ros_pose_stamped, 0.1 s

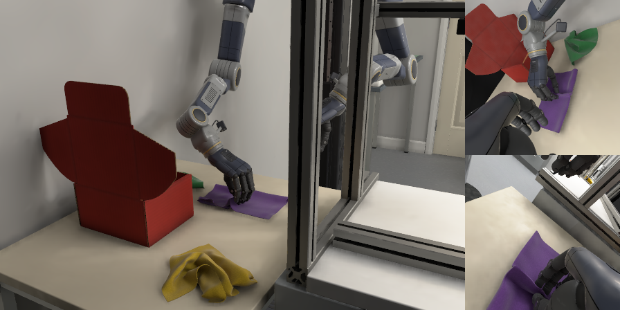R 460 -19 15, -1 7 -100, -4 100 7, 5, tips 16 40 122, 21 60 124, 4 60 124, -13 57 122, -28 59 109. L 340 132 141, 5 -7 -100, -71 70 -9, 40, tips 15 -20 124, 21 -74 125, 4 -75 125, -13 -75 122, -28 -77 109. Base. Camera 1452 559 549, -81 -49 -34, -51 86 -3
right_pose: {position: {x: 0.4601, y: -0.0193, z: 0.0151}, orientation: {x: 0.018, y: -0.999, z: -0.037, w: 0.005}}
right_gripper: {position: 0.0053}
right_thumb: {thumb_x: 0.0158, thumb_y: 0.0395, thumb_z: 0.1218}
right_index: {index_x: 0.0209, index_y: 0.0598, index_z: 0.1244}
right_middle: {middle_x: 0.0044, middle_y: 0.0598, middle_z: 0.1245}
right_ring: {ring_x: -0.0125, ring_y: 0.0573, ring_z: 0.1217}
right_little: {little_x: -0.0278, little_y: 0.0592, little_z: 0.1093}
left_pose: {position: {x: 0.3398, y: 0.1318, z: 0.1411}, orientation: {x: -0.385, y: 0.922, z: -0.041, w: 0.013}}
left_gripper: {position: 0.0400}
left_thumb: {thumb_x: 0.0146, thumb_y: -0.0196, thumb_z: 0.1244}
left_index: {index_x: 0.0211, index_y: -0.0745, index_z: 0.1253}
left_middle: {middle_x: 0.0039, middle_y: -0.0746, middle_z: 0.1252}
left_ring: {ring_x: -0.0127, ring_y: -0.0750, ring_z: 0.1216}
left_little: {little_x: -0.0279, little_y: -0.0770, little_z: 0.1094}
base: {forward: 0.0000, left: 0.0000, turn_left: 0.000}

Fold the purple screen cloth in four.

right_pose: {position: {x: 0.4600, y: -0.0191, z: 0.0165}, orientation: {x: 0.019, y: -0.999, z: -0.037, w: 0.005}}
right_gripper: {position: 0.0000}
right_thumb: {thumb_x: 0.0164, thumb_y: 0.0428, thumb_z: 0.1208}
right_index: {index_x: 0.0208, index_y: 0.0565, index_z: 0.1234}
right_middle: {middle_x: 0.0044, middle_y: 0.0594, middle_z: 0.1244}
right_ring: {ring_x: -0.0125, ring_y: 0.0563, ring_z: 0.1217}
right_little: {little_x: -0.0278, little_y: 0.0583, little_z: 0.1093}
left_pose: {position: {x: 0.3399, y: 0.1318, z: 0.1412}, orientation: {x: -0.385, y: 0.922, z: -0.041, w: 0.013}}
left_gripper: {position: 0.0402}
left_thumb: {thumb_x: 0.0147, thumb_y: -0.0193, thumb_z: 0.1244}
left_index: {index_x: 0.0211, index_y: -0.0747, index_z: 0.1253}
left_middle: {middle_x: 0.0040, middle_y: -0.0740, middle_z: 0.1251}
left_ring: {ring_x: -0.0127, ring_y: -0.0751, ring_z: 0.1216}
left_little: {little_x: -0.0278, little_y: -0.0772, little_z: 0.1094}
base: {forward: -0.0002, left: 0.0000, turn_left: 0.000}
